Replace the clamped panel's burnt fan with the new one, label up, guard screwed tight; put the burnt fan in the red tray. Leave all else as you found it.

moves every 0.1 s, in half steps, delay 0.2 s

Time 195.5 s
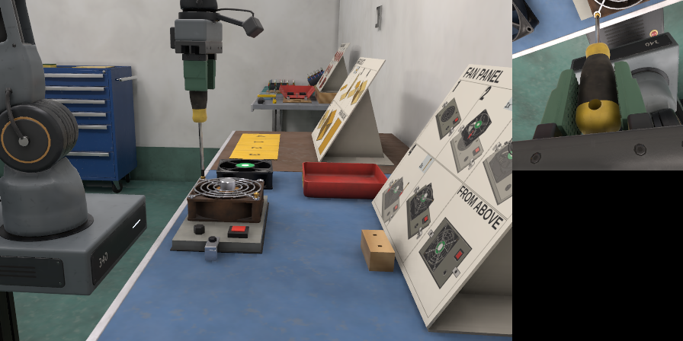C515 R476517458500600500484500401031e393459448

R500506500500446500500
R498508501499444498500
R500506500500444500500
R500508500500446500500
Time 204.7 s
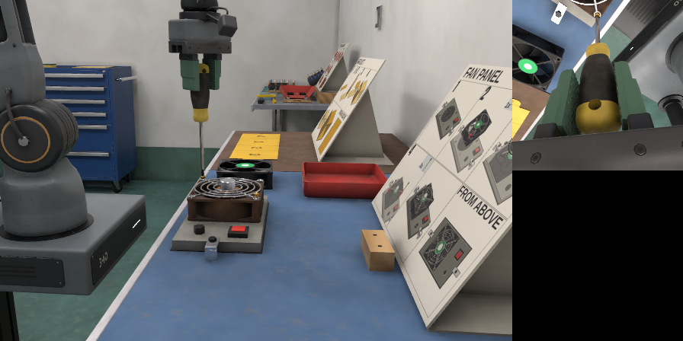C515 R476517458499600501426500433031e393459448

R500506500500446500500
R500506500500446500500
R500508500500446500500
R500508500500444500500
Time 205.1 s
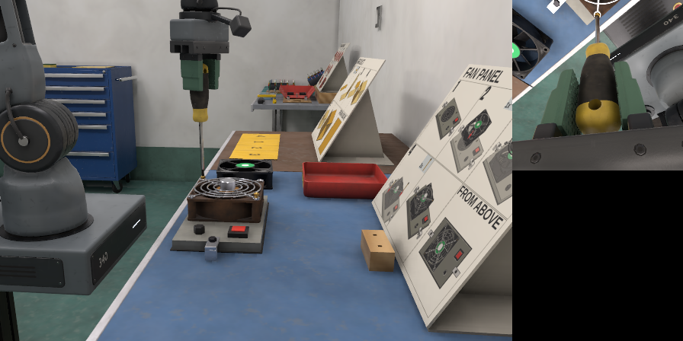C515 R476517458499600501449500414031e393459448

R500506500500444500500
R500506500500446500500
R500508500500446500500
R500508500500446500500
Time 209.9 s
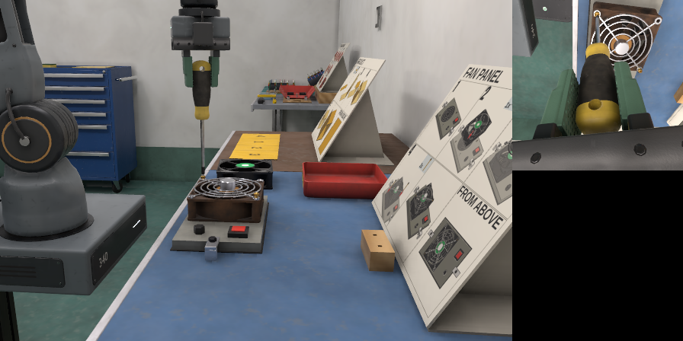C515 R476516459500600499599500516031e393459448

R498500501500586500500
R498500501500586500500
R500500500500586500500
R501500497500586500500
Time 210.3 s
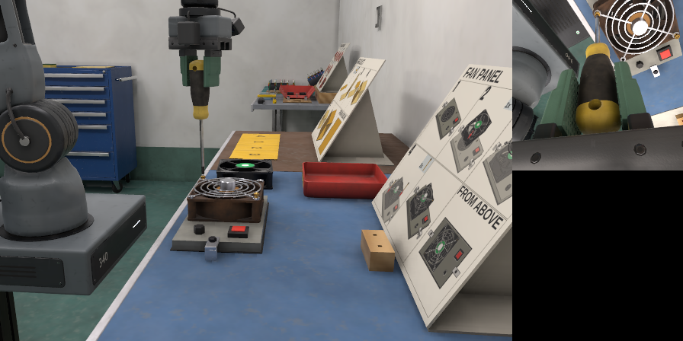C515 R476516459499600499588500453031e393459448

R501498497500586500500
R500498500500586500500
R500500500500586500500
R500500500500586500500
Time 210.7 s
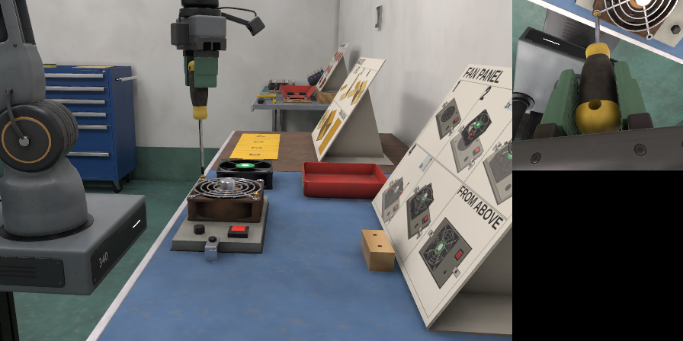C515 R477516458499600500543500410031e393459448

R500500500500586500500
R500498500500586500500
R500498500500584500500
R501500502500586500500
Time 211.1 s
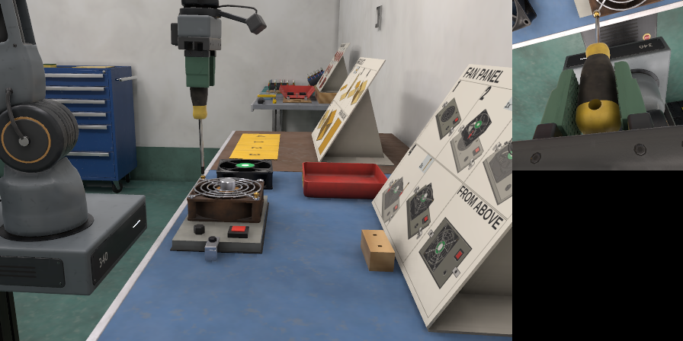C515 R477516458499600500480500402031e393459448

R501500502500580500500
R500500500500550500500
R500498500500518500500
hold
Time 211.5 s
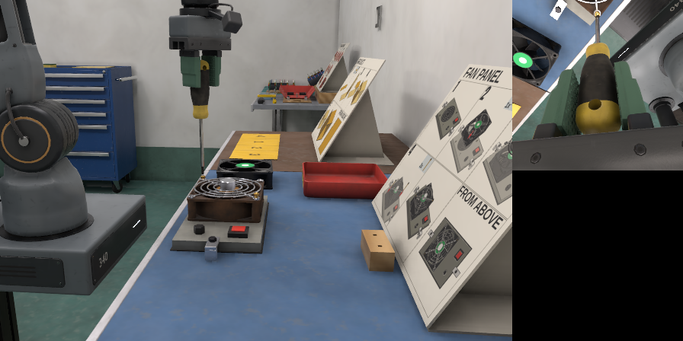C515 R476516458499600501427500432031e393459448

R502500499
hold
hold
hold
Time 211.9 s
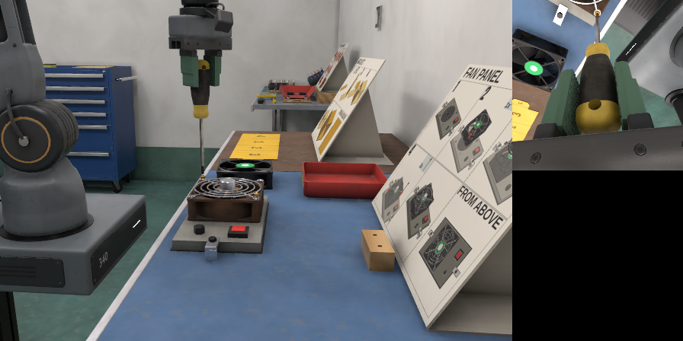C515 R476516458499600501421500438031e393459448

hold
R500502500
R500504500
R500504500
R500504500
R498504501
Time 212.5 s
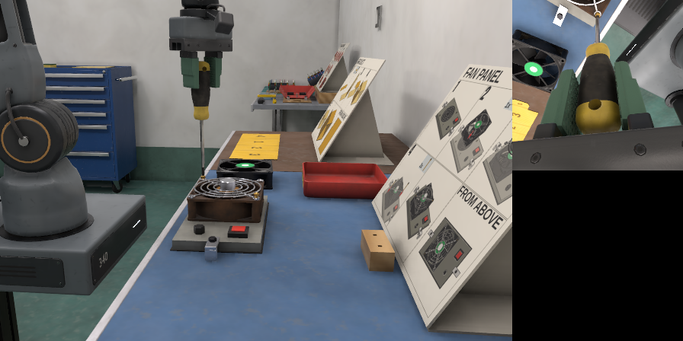C515 R477516458499600501421500438031e393459448

R500506500
hold
hold
R500504500
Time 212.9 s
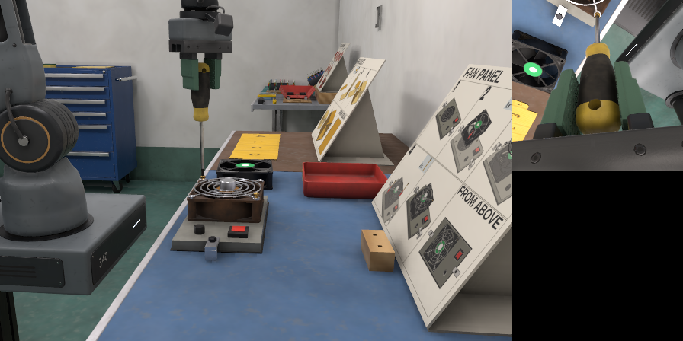C515 R476517458499600501422500438031e393459448

hold
hold
hold
R500506500
hold
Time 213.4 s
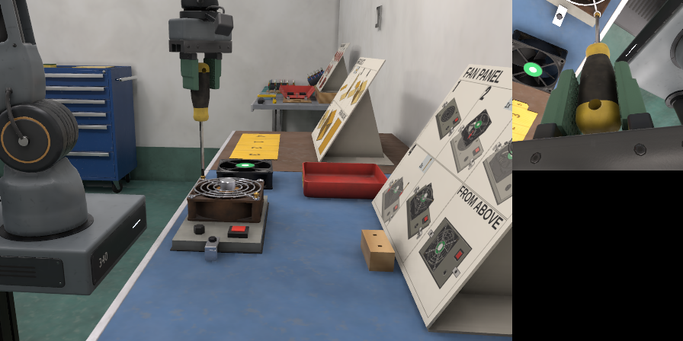C515 R476517458499600501421500438031e393459448

hold
R500506500500490500500
R500506500500468500500
R500506500500452500500
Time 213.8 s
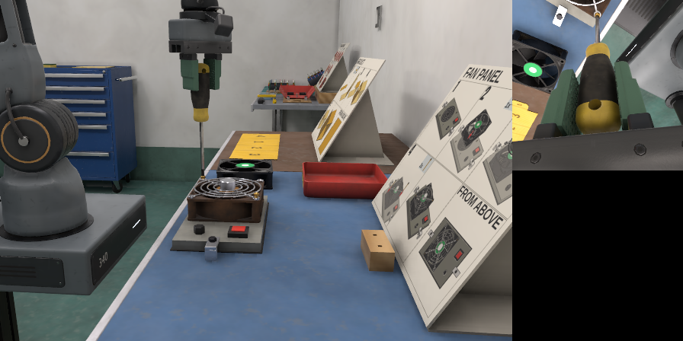C515 R476517458499600501421500438031e393459448

R500506500500446500500
R500508500500446500500
R500508500500446500500
R500506500500444500500
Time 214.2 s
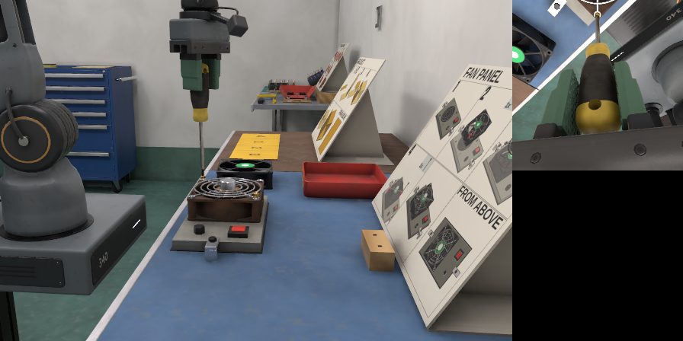C515 R476517458499600500443500418031e393459448

R500506500500444500500
R500506500500446500500
R500508500500446500500
R500506500500446500500
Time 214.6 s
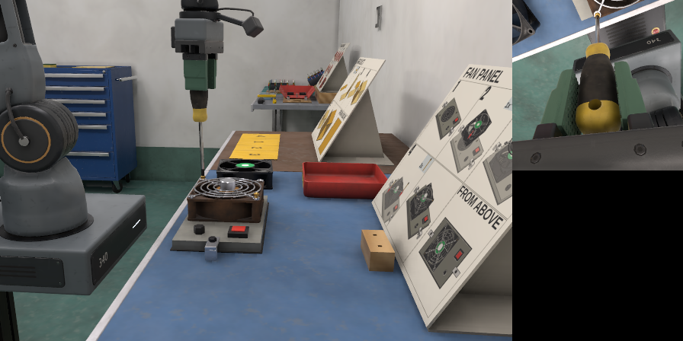C515 R476517458499600500480500402031e393459448

R500506500500446500500
R500508500500446500500
R500508500500446500500
R504506499501444502500
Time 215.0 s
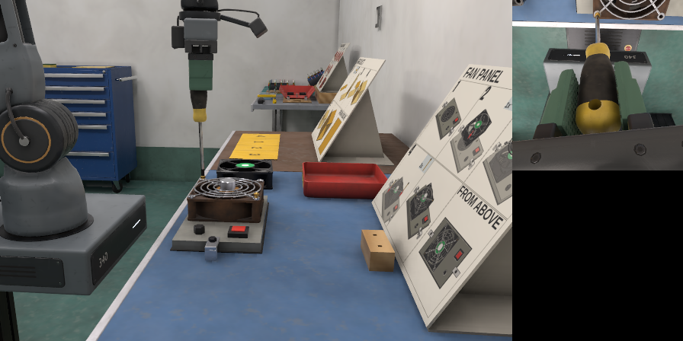C515 R476517458499600500520500402031e393459448

R504506499501446502500
R500506500500446500500
R498508501499446498500
R500508500500444500500
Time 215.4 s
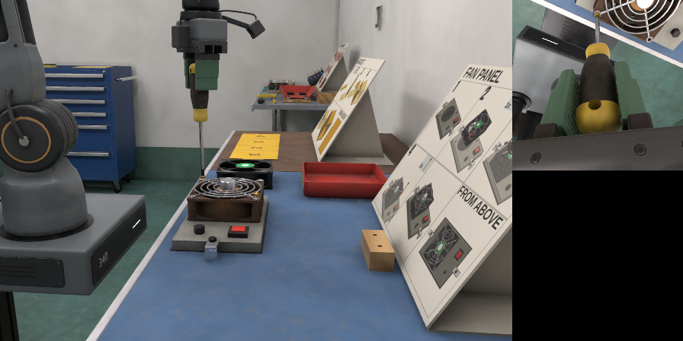C515 R477517458498600499557500418031e394459448

R504506499501444502500
R500506500500446500500
R500506500500446500500
R500508500500446500500
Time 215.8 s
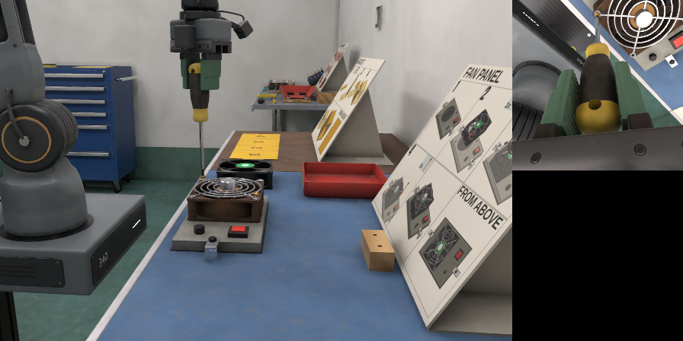C515 R477517458499600499585500447031e394459448

R500508500500446500500
R500506500500446500500
R500506500500446500500
R504508499501446502500
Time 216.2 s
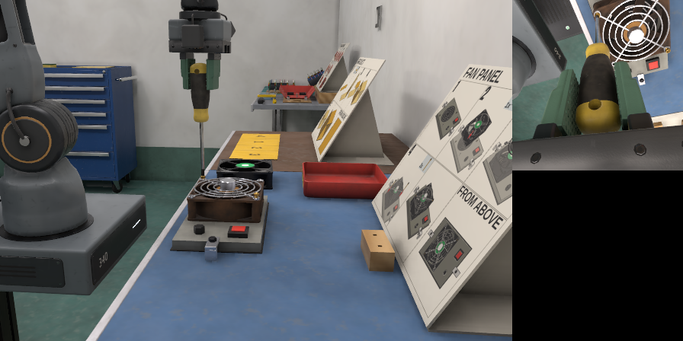C515 R476517459500600499599500484031e393459448

R500508500500444500500
R500508500500446500500
R500506500500444500500
R500506500500444500500
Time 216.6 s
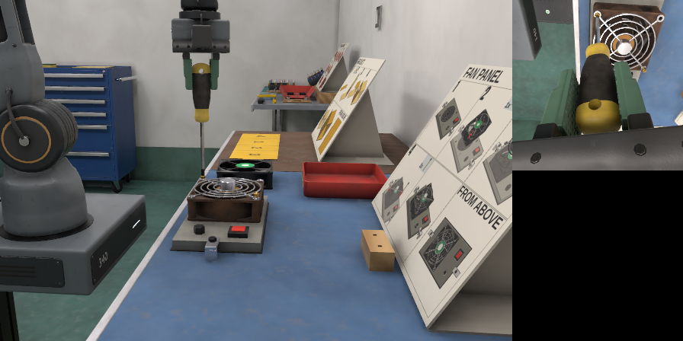C515 R476517459500600499597500523031e393459448

R500508500500446500500
R500502500500460500500
R502498499501484502500
R500496500500502500500
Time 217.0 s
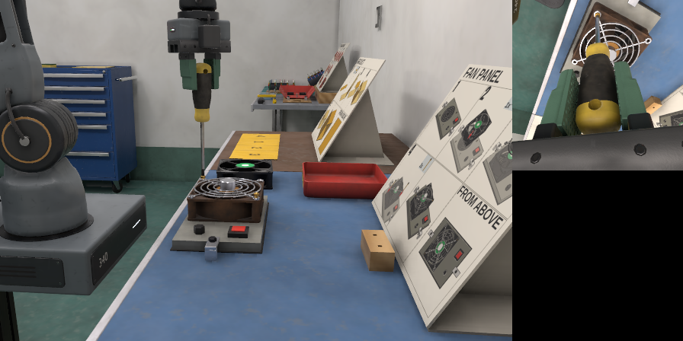C515 R476517459501600499580500560031e392459448

R500496500500510500500
R500498500500508500500
R500498500
R500496500
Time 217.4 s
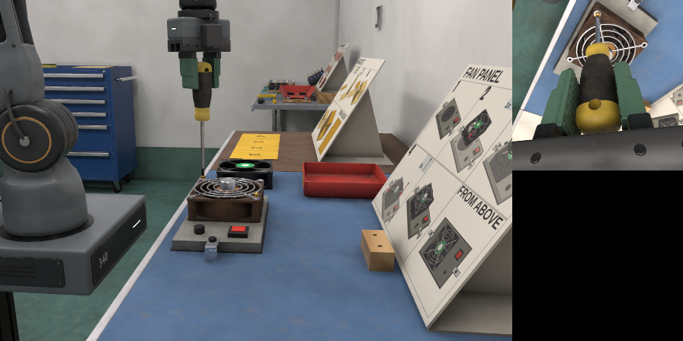C515 R476517459501600499578500563031e392459448

R500494500
hold
hold
hold
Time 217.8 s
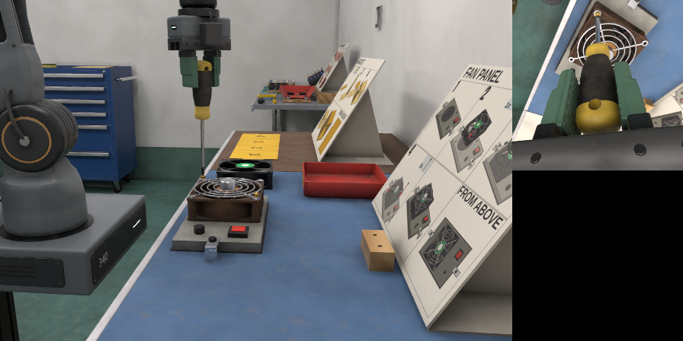C515 R476516459500600499579500562031e392459448

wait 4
R502500499500520500500
R502500499500554500500
R500498500500578500500
R498498501500584500500
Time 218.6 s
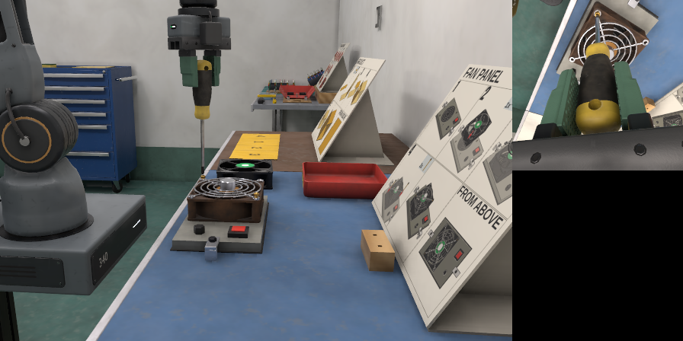C515 R476516459500600499582500557031e392459448

R500500500500586500500
R500500500500586500500
R500500500500586500500
R500500500500584500500
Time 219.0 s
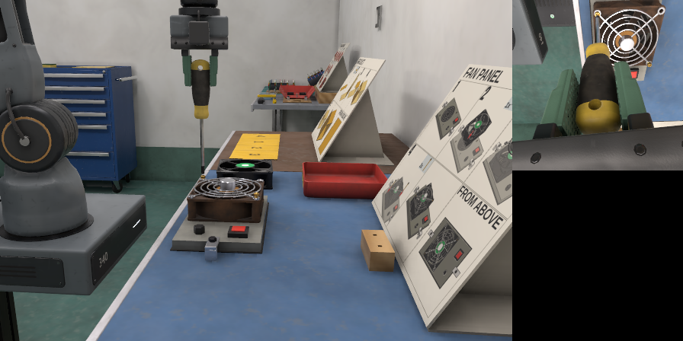C515 R477516459500600499600500500031e393459448

R500500500500584500500
R500500500500586500500
R500500500500586500500
R500500500500586500500
